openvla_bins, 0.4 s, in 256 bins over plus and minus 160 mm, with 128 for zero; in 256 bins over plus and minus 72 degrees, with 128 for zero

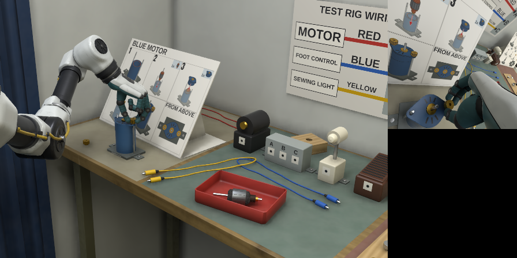R -172 -31 1396, -3 93 38, 98 -4 18, 12, tips 13 33 124, 24 60 125, 6 59 125, -10 40 61, -21 40 55. Base. Camera 1477, 2 -93 -38

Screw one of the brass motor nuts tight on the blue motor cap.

128 128 128 127 168 144 0 128 128 128 128 128 128 128 128 128 128 128 127 128 129 126 128 128 128
